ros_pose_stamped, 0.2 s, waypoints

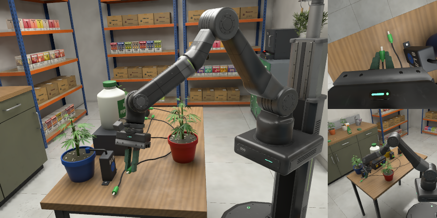R 695 -120 68, 29 18 -94, 54 -84 0, 14. Base. Camera 985 548 513, -52 -79 -32, -83 56 -5
pose: {position: {x: 0.6953, y: -0.1196, z: 0.0679}, orientation: {x: -0.945, y: -0.277, z: -0.167, w: 0.047}}
gripper: {position: 0.0143}
base: {forward: 0.0000, left: 0.0000, turn_left: 0.000}

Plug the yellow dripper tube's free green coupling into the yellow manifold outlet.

pose: {position: {x: 0.6664, y: -0.1649, z: 0.0821}, orientation: {x: -0.945, y: -0.277, z: -0.166, w: 0.048}}
gripper: {position: 0.0002}
base: {forward: -0.0001, left: 0.0001, turn_left: 0.000}
